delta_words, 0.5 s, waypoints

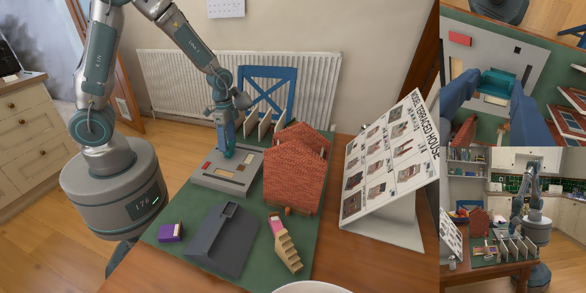R -2 504 750, 10 99 -6, 45 1 89, 59. Base. Camera 1341, -5 57 82, 100 9 0

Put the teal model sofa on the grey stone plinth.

R down 12 away 1 ccw 1 close 10
